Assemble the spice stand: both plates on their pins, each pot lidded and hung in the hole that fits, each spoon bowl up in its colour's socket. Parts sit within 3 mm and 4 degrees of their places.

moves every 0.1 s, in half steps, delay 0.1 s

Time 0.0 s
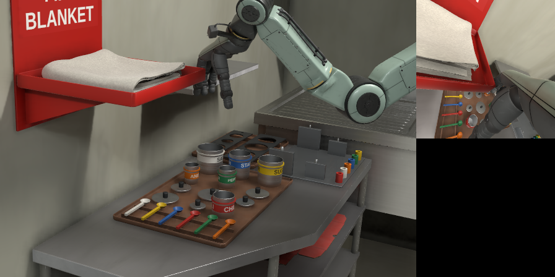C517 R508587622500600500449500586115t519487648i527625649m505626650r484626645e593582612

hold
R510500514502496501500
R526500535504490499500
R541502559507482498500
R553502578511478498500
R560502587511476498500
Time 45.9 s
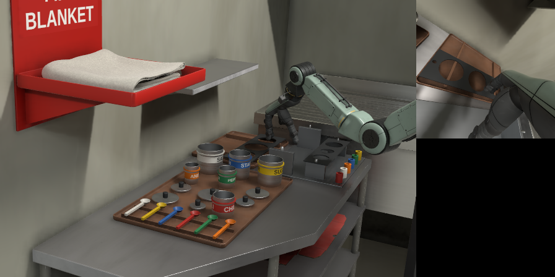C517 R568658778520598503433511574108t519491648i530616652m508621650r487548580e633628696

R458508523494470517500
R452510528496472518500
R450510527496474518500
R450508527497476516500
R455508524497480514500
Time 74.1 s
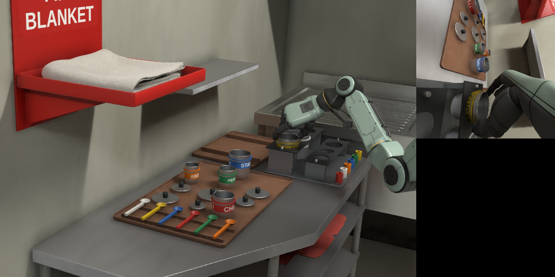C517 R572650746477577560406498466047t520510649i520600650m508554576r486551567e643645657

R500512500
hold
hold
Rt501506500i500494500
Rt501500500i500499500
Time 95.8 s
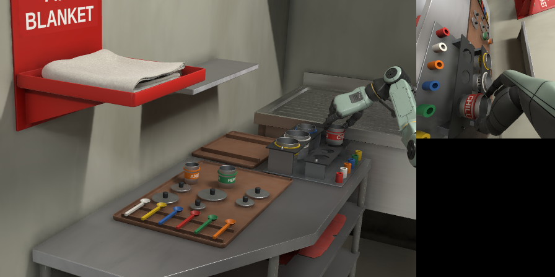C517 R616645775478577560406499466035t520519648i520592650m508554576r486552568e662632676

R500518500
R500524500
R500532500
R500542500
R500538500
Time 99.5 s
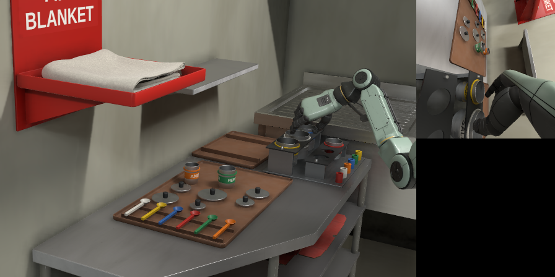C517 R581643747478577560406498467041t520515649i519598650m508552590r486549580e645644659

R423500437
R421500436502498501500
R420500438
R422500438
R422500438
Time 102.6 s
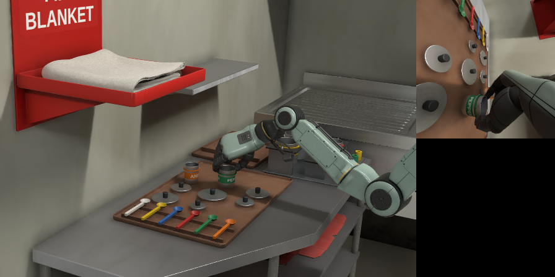C517 R522661700477577560406499466029t519523649i519591650m508552590r486549580e625650633

Rt501507498i501491498m500499496r500500496
Rt500511498i501489498
R500498500m500500496r500500496
R500486500t500511499i501489499m500500496r500500497
R500472500m500500496r500500497
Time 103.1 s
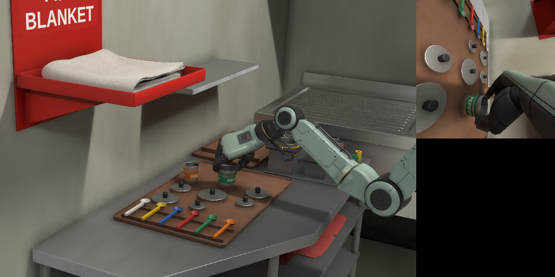C517 R522660700477577560406499466028t520523648i519589649m508552584r486549575e625650633

R500464500m500500496r500501497
R501464498m500500496r500501497
R500478500
R500492500m500500497r500501497
hold
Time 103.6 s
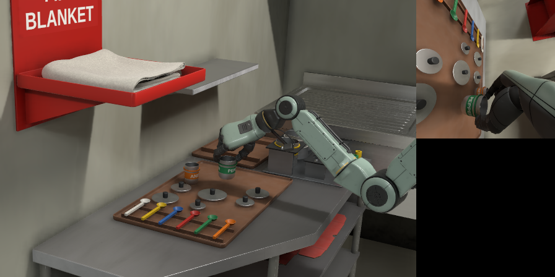C517 R522653700477577560406499466027t520523649i519589650m508552579r486550570e622648635

Rm500501498r500501497
R502496501
R511476506
R523452512t500511498m500502499r500501499
R541434521
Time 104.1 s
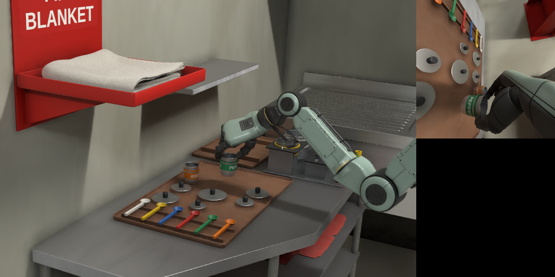C517 R524647702477576560406498466028t519523649i519589650m508553577r486551567e622647637

R560430530
R578448538
R588470544
R595488549
R597498549499500497500
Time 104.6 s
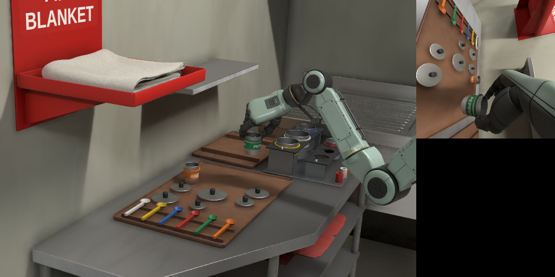C517 R546635712477576560406498466029t519524649i519589650m508554576r486552567e629647644

R598504547
R598504547
R597504549
R597504549
R597504549
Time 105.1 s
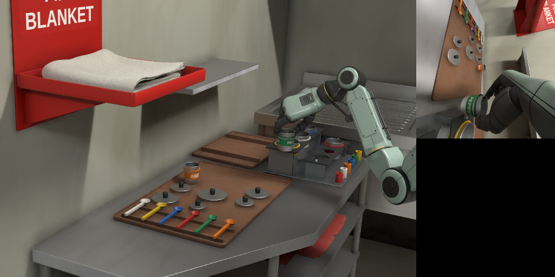C517 R573636726477577560406498466029t519524649i519589650m508554576r486552567e642649650

R597504549
R593516548
R586528543
R565534532
R542532519
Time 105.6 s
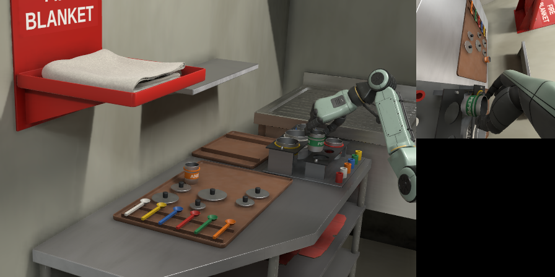C517 R597642738477577560406498466029t519524649i519589650m508554576r486552567e654649653

R520518509
hold
hold
R498500499
hold
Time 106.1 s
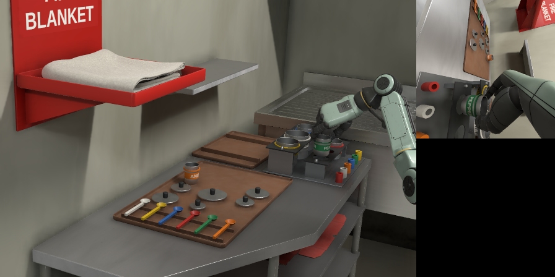C517 R599644739478577560406499466029t519524649i519589650m508554576r486552567e655650653

R500506500498500499500
R499512502
R499514502
R500516500
R501522498
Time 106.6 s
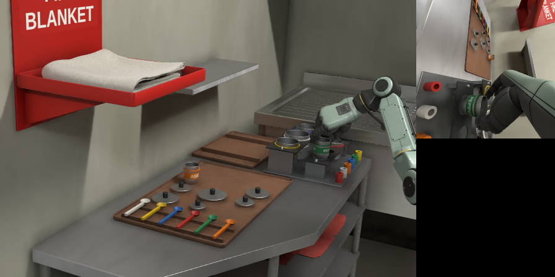C517 R599647739478578559406499466029t519524649i519589650m508554576r486552567e655651652

R501528498
R500536500
R502542501
R503534499
R501520498
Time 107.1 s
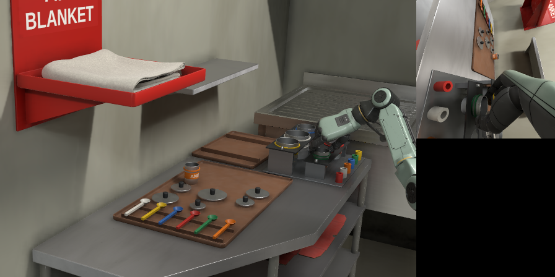C517 R599657739478577559406499466028t519524648i519588650m508554576r486552567e657653647

R500508500t501512498i502488498
R501504498
hold
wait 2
R501500498498500499500t502506499i501494499
Rt500501500i500499500
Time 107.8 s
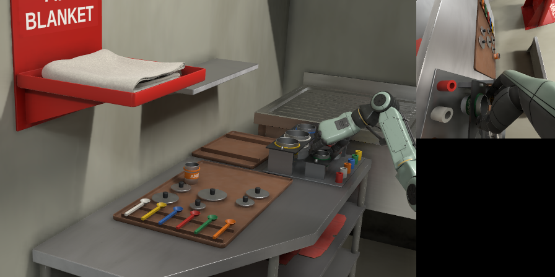C517 R599658739478577559406499466027t518525648i519588650m508554576r486552567e657653647

Rt500499500i500501500
Rt500499500
Rt500499500i500501500
Rt500499500i500501500
Rt501495500i501505500m500500501r500500501
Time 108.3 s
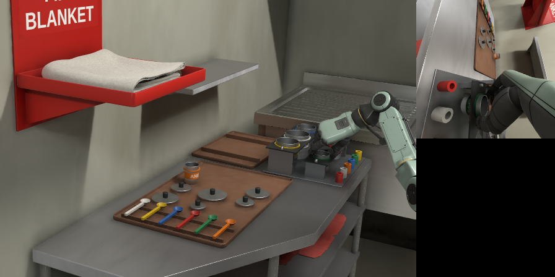C517 R599658739478578559406499466030t517522648i519590650m508554576r486552567e657653647

Rt502494500i501506500m500499506r500498506
Ri501506500m500500507
Rt502498500m500500507r500499506
Ri500502500m500500507r500499506
Rm500499506r500499506
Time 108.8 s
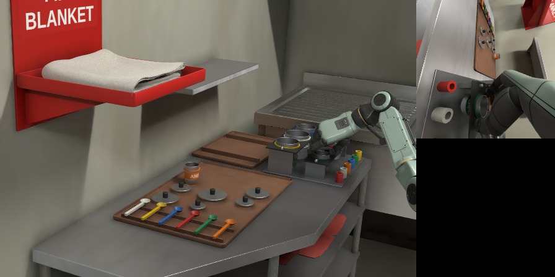C517 R599658739478578559406499466039t518517648i520597650m508554584r486550574e657653647

Rt502499500i499499500
Rt502500500i499500500m500499502r500499503
Rt501505500i500496500r500500501
R498486499t501509500i501492500m500500496r500500497
R494462498t502512499i502489499m500500496
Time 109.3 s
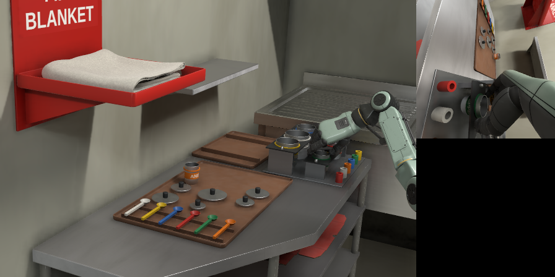C517 R599657739478578559406499466033t519521648i520593650m508553588r486549579e656653647

R479440493t501497500i500501500m500500501r500500501
R452432485498500499500
R427448478496500499500
R408480472494500498500
R399500468494500498500
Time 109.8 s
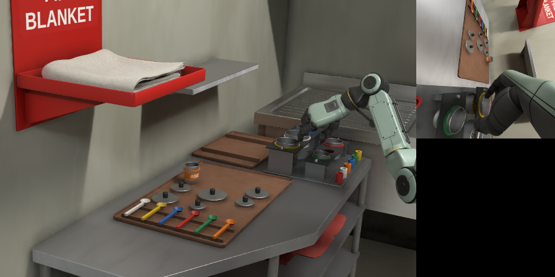C517 R584644734479580557406499466035t520518648i520594650m508552589r486549580e648649653

R398508466496500501500
R399508467496500501500
R399508467496500499500
R399508467496500499500
R398510466494498500500
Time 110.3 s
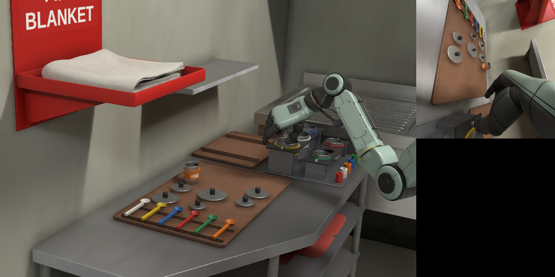C517 R555647724481583553406500467036t520518648i520594650m508553589r486549580e634646650

R397508468494498500500
R399508468496500501500
R399508467496500501500
R399508467496500499500
R399508468496500499500
